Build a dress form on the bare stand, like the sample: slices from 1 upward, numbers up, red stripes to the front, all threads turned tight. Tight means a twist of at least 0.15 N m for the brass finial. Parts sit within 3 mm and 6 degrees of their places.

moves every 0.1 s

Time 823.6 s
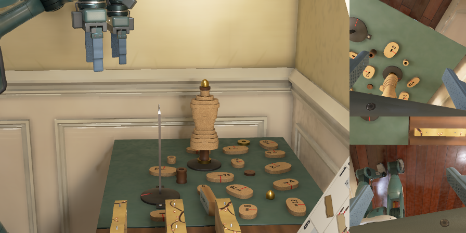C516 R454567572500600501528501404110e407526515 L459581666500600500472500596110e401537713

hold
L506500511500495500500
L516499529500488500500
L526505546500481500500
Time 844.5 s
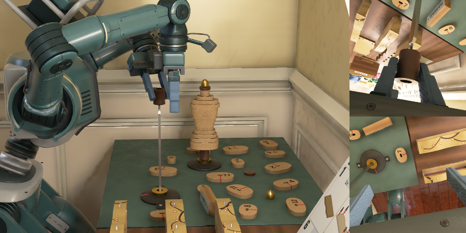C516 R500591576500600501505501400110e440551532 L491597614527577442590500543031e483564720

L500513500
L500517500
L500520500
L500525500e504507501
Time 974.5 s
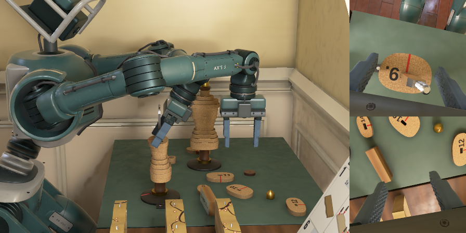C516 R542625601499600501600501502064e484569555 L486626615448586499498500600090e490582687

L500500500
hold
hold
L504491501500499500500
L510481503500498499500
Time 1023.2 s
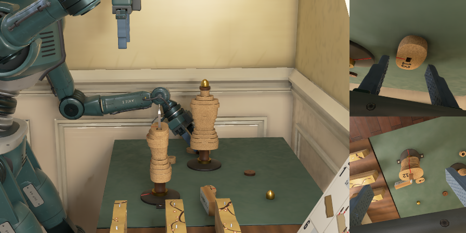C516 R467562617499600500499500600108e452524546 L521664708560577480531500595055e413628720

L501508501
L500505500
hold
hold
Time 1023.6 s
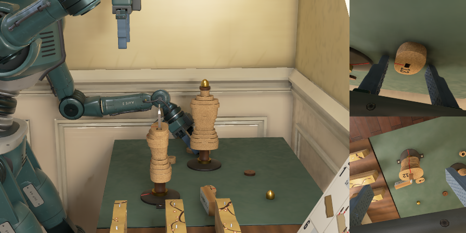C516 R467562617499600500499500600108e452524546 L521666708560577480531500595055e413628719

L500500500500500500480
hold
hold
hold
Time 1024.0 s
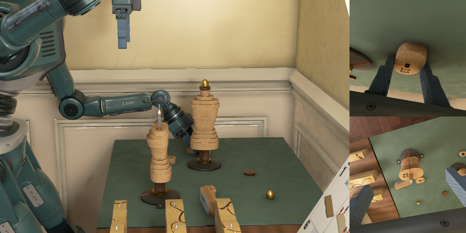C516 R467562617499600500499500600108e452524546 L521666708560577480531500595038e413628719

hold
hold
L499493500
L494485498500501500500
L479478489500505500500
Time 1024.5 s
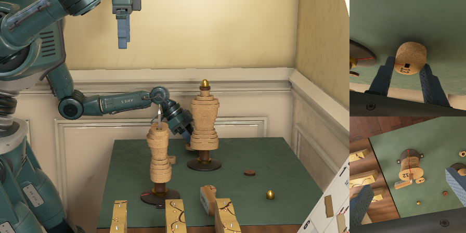C516 R467562617499600500499500600108e452524546 L520663708560577480531500595038e412628720

L463474478500510500500
L456470468500514499500
L457467462499516500500e477501509
L463464457499518500500
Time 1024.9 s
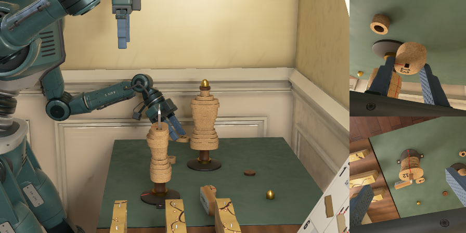C516 R467562617499600500499500600108e452524546 L504651696557577470547500588038e401630722

L470462454500519500500
L477459449500520500500
L484457446499521500500
L493456445499522500500
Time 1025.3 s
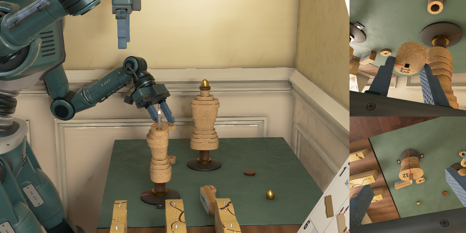C516 R467562617499600500499500600108e452523546 L494634676546577456569500572038e406629721

L499457445500522500500
L504458445500521500500
L508460445500521501500
L512460445500521501500
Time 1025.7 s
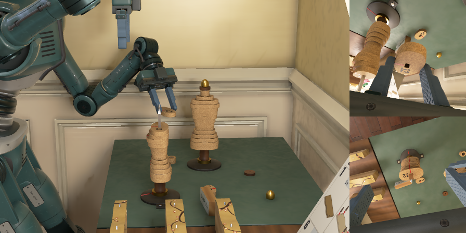C516 R467562617499600500499500600108e452523546 L495615651528577443590500544038e427623712

L514461446500520500500
L514463445499519500500
L512465445499518500500
L506469443500518499500
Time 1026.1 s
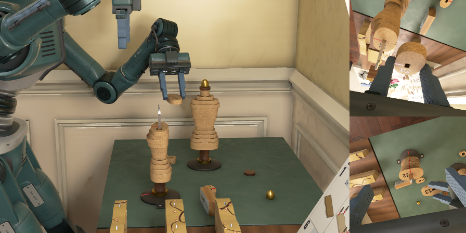C516 R467562617499600500499500600108e452523546 L500599628511577437598501518038e447609698

L499476446500517499500e526465475
L491490462499512500500e514480488
L488501482499507500500e504495500
L491504495499503500500e499502504
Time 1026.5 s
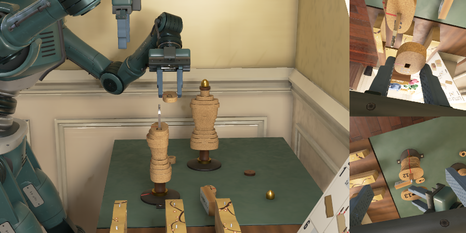C516 R467562617499600500499500600108e452524546 L497596614501577436600500502038e454599691

hold
hold
L500501500
L499501500
L492502500
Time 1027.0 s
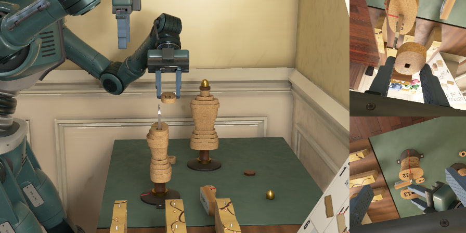C516 R467562617499600500499500600108e452524546 L496596614501577436600500502038e454600692

L486503499
L485505499
L489506499
hold
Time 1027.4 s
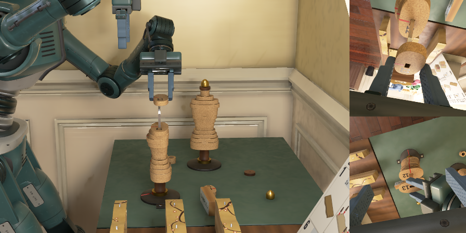C516 R467562617499600500499500600108e452524546 L491598614501577436600500502038e451603693

hold
hold
hold
L499500500
L499502500
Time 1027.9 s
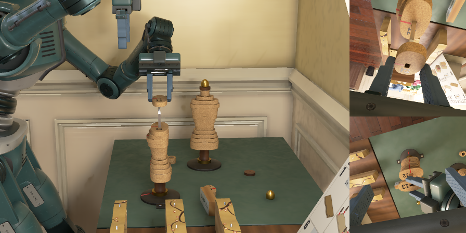C516 R467562617499600500499500600108e452524546 L490598614501577436600500502038e451604693

L500504500501500500500
L500505500
L500504500
L500503500
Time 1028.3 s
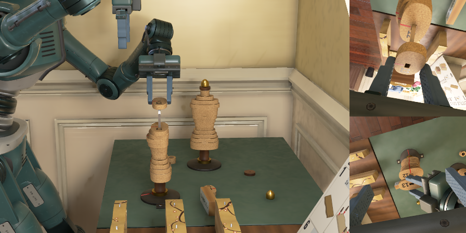C516 R467562617499600500499500600108e452524546 L490600614501577437600500502038e451604693

hold
hold
hold
L500506500
L500513500
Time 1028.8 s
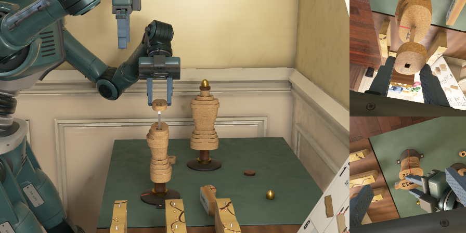C516 R467562617499600500499500600108e452524546 L490602614501577437600500502038e450605693

L500518501
L500519501
L500521500
L500523500
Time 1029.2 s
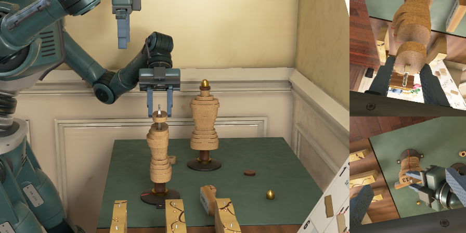C516 R467562617499600500499500600108e452524546 L490610614501577437600500502038e447608695

L500519501
L500512501500500500517
hold
L500502500
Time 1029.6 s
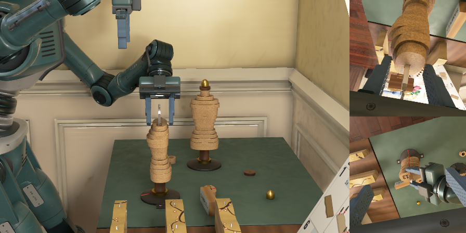C516 R467562617499600500499500600108e452524546 L490615614501577437600500502052e445610696

hold
hold
hold
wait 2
L500491505
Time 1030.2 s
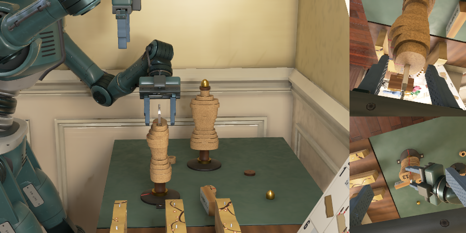C516 R467562617499600500499500600108e452524546 L490615614501577437600500502055e445610696

L501482512
L507473522499500500500
L513469531498500500500
L522467541497500500500e513487516
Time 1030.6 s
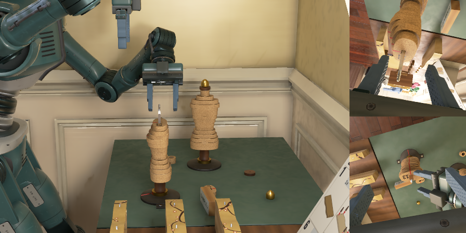C516 R467562617499600500499500600108e452524546 L493605622501576436600500502055e449607700

L529468548497500500500
L534472551499500500500
R502502502500501500487 L536476553502500500500e520467536
R511512509500507500500 L538480555504500500500e520459543
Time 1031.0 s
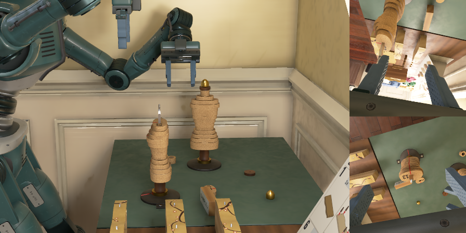C516 R467562617499600500499500600108e452524546 L506593643501576434600500501055e456598711

R521525517500513501469 L539485557506500500500e517455542
R530537522500518501500 L539491558509500500500e514457530
R535544523501521501472 L539496559512500500500
R536548521501523501500 L537504558514500501500
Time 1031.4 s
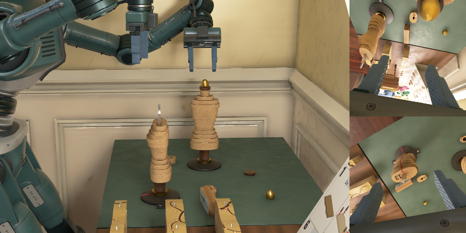C516 R479576625497600501523500597072e459528553 L522588667500583444600500501055e462580724

R537550519501525501477 L534512557517499500500
R537551516501526501500e516519521 L529522553519499500500
R536551512501527500500 L524530548520500500500
R535551507500527500500 L518540542521500500500
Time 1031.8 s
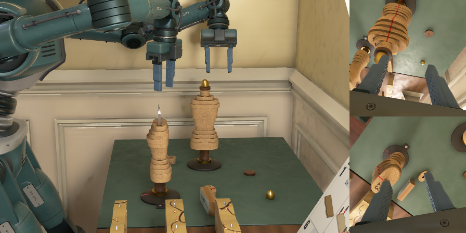C516 R494597632496600502556500583049e466536562 L535596689500594465600501502055e465568723

R535552504500528500500 L512548536522500500500
R534553500500528499500e509526514 L507556530521500500500
R532553496500527499500e507526512 L502557524519500500500
R530554492500526499500e506527512 L500546518513500500500
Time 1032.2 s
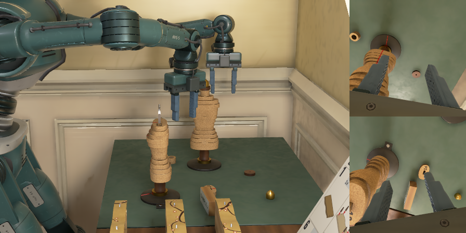C516 R506616632496600503581501558049e471548569 L538614701500600491600501502055e465571721

R529556489499526499500e505530512 L500531513507500500500
R527558487499524499500e503532513 L500516508
R524558486499521499500 L500505502
R521558485499516499500
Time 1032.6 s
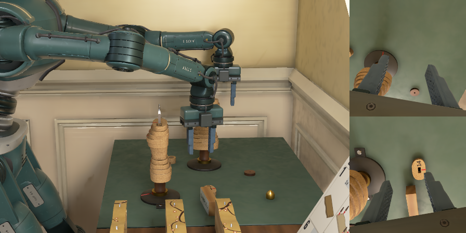C516 R519643627497600502597502523049e472561575 L538626706499600500600501502055e465574720

R518555488499510499500
R512543492499505499500
R506528496
R503513498
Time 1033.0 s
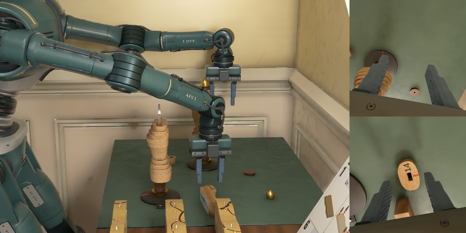C516 R524661623498600501599502513049e471574581 L538625706499600500600501502055e465574720

hold
hold
hold
hold
R500506500500499500500
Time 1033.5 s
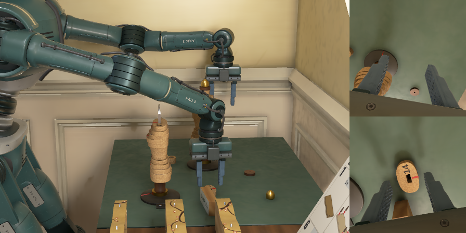C516 R524662623499600501599501513049e471574581 L538625706499600500600501502055e465574720

R500512500500497500500
R500513500
R500510500
hold
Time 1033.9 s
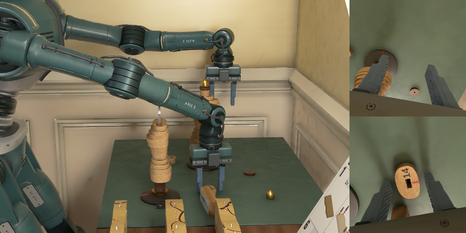C516 R524666623498600501599501516049e470578583 L538625706499600500600501502055e465574720

R500502501
hold
R500501500500500500480
hold
